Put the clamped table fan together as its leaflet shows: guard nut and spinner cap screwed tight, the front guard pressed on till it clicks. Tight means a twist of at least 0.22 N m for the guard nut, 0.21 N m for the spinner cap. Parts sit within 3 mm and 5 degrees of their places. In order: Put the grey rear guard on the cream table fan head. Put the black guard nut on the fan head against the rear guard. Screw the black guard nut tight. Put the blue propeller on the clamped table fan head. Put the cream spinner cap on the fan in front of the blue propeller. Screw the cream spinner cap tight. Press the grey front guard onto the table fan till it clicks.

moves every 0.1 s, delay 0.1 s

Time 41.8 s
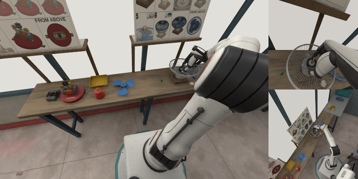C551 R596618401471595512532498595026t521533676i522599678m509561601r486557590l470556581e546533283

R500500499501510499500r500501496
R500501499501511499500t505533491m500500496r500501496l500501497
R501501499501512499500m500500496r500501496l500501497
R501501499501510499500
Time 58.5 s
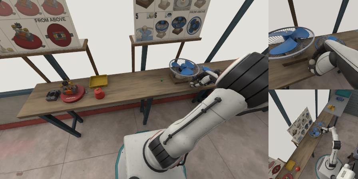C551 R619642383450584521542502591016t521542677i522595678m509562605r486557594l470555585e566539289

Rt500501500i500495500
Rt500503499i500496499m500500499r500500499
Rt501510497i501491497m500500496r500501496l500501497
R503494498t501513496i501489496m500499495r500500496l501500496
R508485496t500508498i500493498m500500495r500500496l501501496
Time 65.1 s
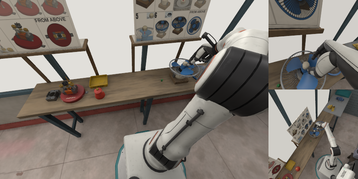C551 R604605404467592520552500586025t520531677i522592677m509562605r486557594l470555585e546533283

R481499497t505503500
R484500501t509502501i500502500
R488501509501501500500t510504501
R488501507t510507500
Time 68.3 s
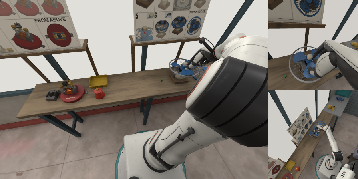C551 R597605391468592523553497585028t521533676i520603678m509561605r486557594l470555585e536530271

R522500538
R518500532i500503501
R500500514i499506501
R485499500i499506501
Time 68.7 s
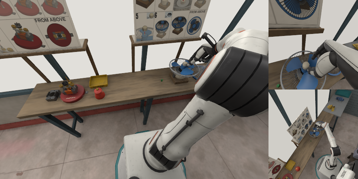C551 R604605404467592521552499586025t520531677i522593677m509562605r486557594l470555585e546533282

R481499497t505503500
R484500501t508502501
R488501509t510504501i500501500
R488501507t510507500
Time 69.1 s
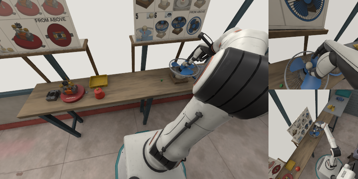C550 R599604404467592521552498586030t516528677i522598678m509562605r486557594l470555585e543532280

R481501486t509512499
R480501469t504512499
R495499477t498502500
R509500491t496498500
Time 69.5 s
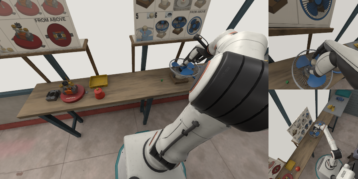C551 R592605398468592523552497585026t526537677i522606679m509562605r486557594l470555585e537530273

R512501493t495496500i499491499
R508500487i499490499
R503500480i500489498
R503500482i501487498
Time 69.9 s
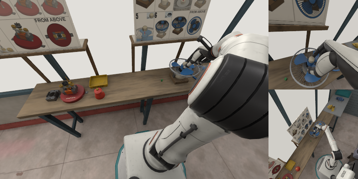C551 R596605395468592522552498585029t521534677i521607679m509562605r486557594l470555585e537531273

R509500504i502485498
R513500524i501488498
R509501520
R503500507i499503501
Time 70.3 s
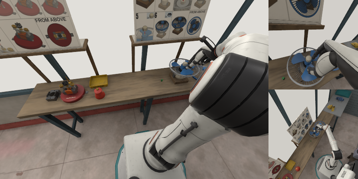C551 R600605396467592522552498585023t521533677i522594677m509561605r486557594l470555585e540531275

Ri499506501
Ri500506501
R503499504
R512499517
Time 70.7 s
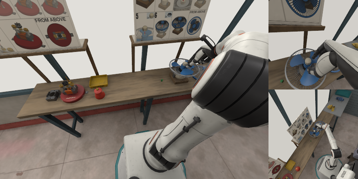C551 R600605398467592522552498585025t521533677i521598678m509562605r486557594l470555585e541531277

R515499525
R500501514
R484500500t502502500
R480499496t505503500
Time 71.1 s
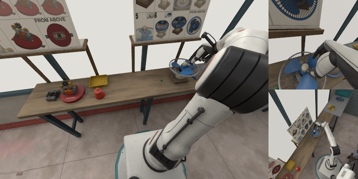C551 R603605404467592521552499586027t515532676i522599678m509562605r486557594l470555585e544532282

R484501501t509502500
R488501509t511504500
R487501507t511507500
R481501486t509512499
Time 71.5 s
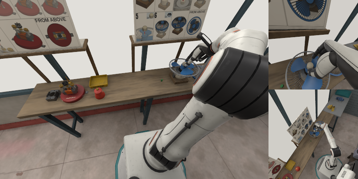C550 R598605405467592521552498586034t518525677i522599678m509562605r486557594l470555585e543532281

R480501469t505512499
R494499475t498502500
R509500491t496498500
R511501493t495496500i499491499
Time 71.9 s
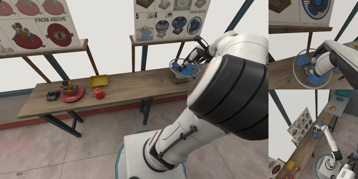C551 R593605398468592523552497585026t527537676i522607679m509562605r486557594l470555585e537530273

R507500487i499491499
R503500479i500490499
R503500482i501487498
R508500505i502485498
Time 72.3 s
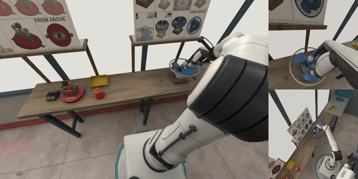C551 R597605392468592523553497585029t522533676i520606679m509562605r486557594l470555585e536530271

R516500528i502488498
R522501538
R518501531i500503500
R500499513i499506501
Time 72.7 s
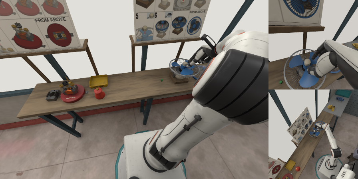C551 R603605401467592521552499585023t522533676i522593677m509561605r486557594l470555585e544532280

R485498500t501504500i499506501
R481499497t504505500
R484500501t508503501
R486501509t512501501
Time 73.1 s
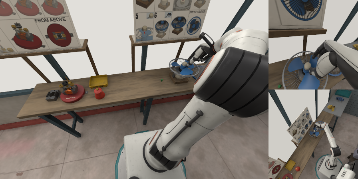C551 R601605403468592521552498586025t513533676i522599678m509562605r486557594l470555585e544532281

R486501510t515502501
R483503498t520505501
R483504488501499501500t523508501
R493502489503493499500t514509499
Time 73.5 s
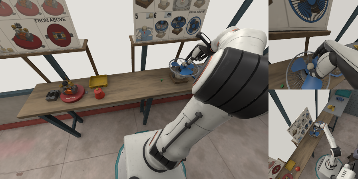C551 R596605404467592521551499586030t519529677i522599678m509562605r486557594l470555585e542532280

R503499494503489499500t497500500
R505499497502492500500t492498500
Rt491497500
hold
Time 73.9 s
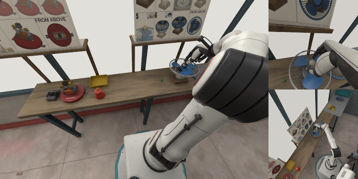C551 R596605401466592520541495591024t526535677i522599678m509562605r486557594l470555585e542532279

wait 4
R500500499
hold
hold
Rt500501500
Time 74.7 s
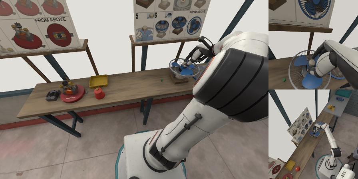C551 R596605401466592520541495591026t522533677i522599678m509562605r486557594l470555585e543532279

R500501499t500505500i500497500
R500501499500501500500
Rt500505500i500497500
R499499500t499504500i499496500
R499499500500501500500
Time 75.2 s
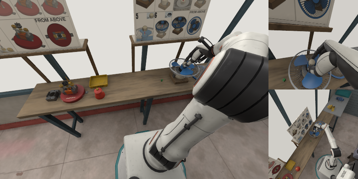C551 R596606401466592521541495591020t522538677i522597678m509562605r486557594l470555585e543531279

Rt500504500i500496500
Rt500499500i500496500
R500500499500501499500i500496500
Ri500496500
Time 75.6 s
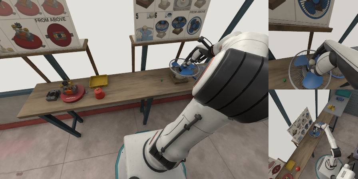C551 R596606401466592521542495590016t521540677i522592678m509562605r486557594l470555585e542531278

R499499499500505500500t500501500i499500500
R499499499500509500500t501512497i501490497m500500498r500500498l500501498
R499499499500510500500t502521495i503481494m500499495r500500496l501500496
R499499499500510500500t503530491i505472490r500500496l501501496
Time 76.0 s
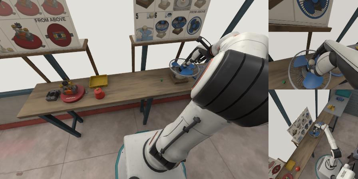C551 R596606401468592523549495587014t521541676i522591678m509562605r486557594l470555584e540531277

R499499499500510500500m500500495r500500496l501501496
R499498499500510499500t504529491i504472490m500500495r500500496l501501496
R499498499500510499500t505529491r500501496
R499499499501511499500t507528491m500500496r500501496l500501497
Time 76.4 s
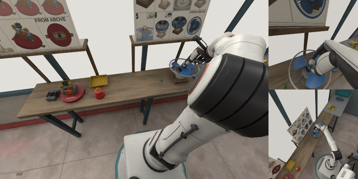C551 R596606401471592528562495579011t519543676i523589678m509561598r486557588l470557579e537531273

R500499499501511499500m500500496r500501496l500501497
R500499499500510500500
R500499499499510500500t510528491m500501496r500501496l500501497
R500500498500510499500
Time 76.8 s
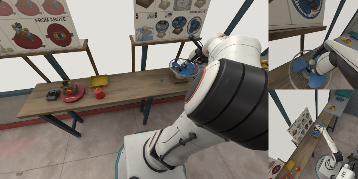C551 R596606401476592532573495568011t516543676i523589678m509561593r486558583l470558575e535530270

R499500499500508499500
R500499499500505500500t512528491m500502498r499502498l500501499
R500499499500504500500
R500500499500504500500
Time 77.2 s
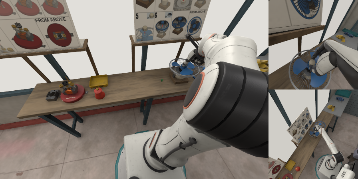C551 R596606401480592535580495559011t516544676i523589678m509564590r486560580l469559573e533530268

R500500499500505500500
R500500499500505500500t514528491i503473490r500501499
R500499500500500500500
hold
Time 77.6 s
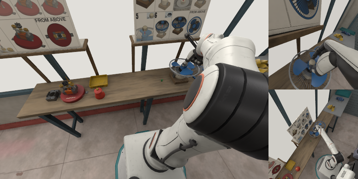C551 R596606401482592536583495555012t516544676i523589678m509564589r486560580l469560572e533530268

hold
Rt515528491
hold
Rt515527491i504475491
R500499499t507513497i501488496
Rt499500500i499500500
R500498500t500499500i500501500
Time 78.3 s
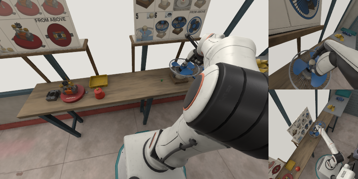C551 R596606401481592535582495557012t516543676i522590678m509564589r486561579l469560572e533530268

Rt500498500i500501500
R500493499t501498500i500501500
R500484499t501497500i500503500
R504478497t503492500i500509500m500501504r500499502l500500503
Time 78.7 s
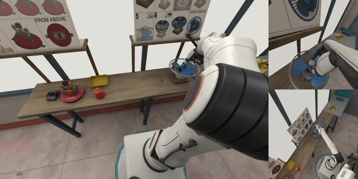C551 R596603401481592535582495556016t516540676i522592678m509564589r486561579l469560572e533530268

R510479493t504487501i500514500m500498509r500497509l501497507
R521485486t504483501i499517500m500499508r500498506l502495507
R533493479t503482501i500517500m500500508r500499504l501497507
R543499479501499501500i500512500m500499507r500498505l500501504
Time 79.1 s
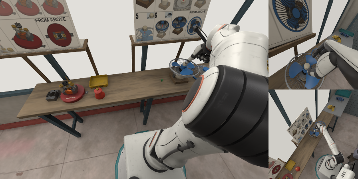C551 R603596396481592535582495556040t520525677i522609678m509563597r486558586l470556579e532530266

R547502483m500499507l500501504
R547506494502498502500r500498504
R546508507503496503500r500500503
R546513516503496503500l501499501
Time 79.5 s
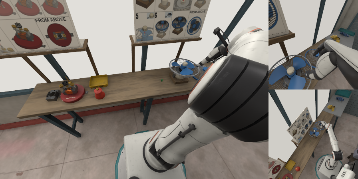C551 R623597392477590537581496559054t521515677i522618678m509562605r486556591l469556584e538530272

R543516520503497502500r500501502
R541521519503496503500
R540526517504495504500
R539529516506494505500
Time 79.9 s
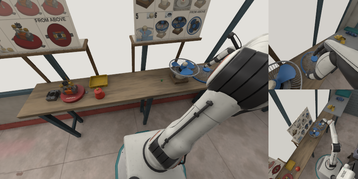C551 R641605399469587537576499565054t521515677i522618678m509562605r486557594l470555585e556535286

R538530516507493506500
R536531516506493507500
R533531516506493507500
R522527514505494506500
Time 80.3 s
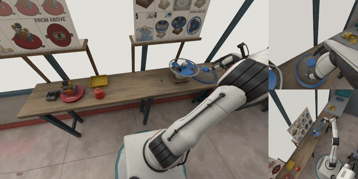C551 R657618406456581539567501574054t521515677i522618678m509562605r486557594l470555585e578549298

R508521511504497504500
R499513509
R498505504
hold
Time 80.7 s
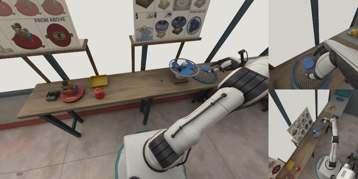C551 R661626411450577540563501577054t521515677i522618678m509562605r486557594l470555585e589560303

R499499499500500500500
hold
hold
R495504503t500505500i499495500
R492509506t500510500i499489500
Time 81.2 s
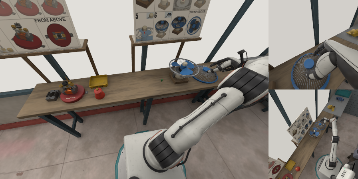C551 R661626411450577540563501577054t521515677i522618678m509562605r486557594l470555585e589560303

R490511507t500511500i500489500
R492508505t500510500i500488500
R495504502t500510500i500494500
Rt500509499i500493499
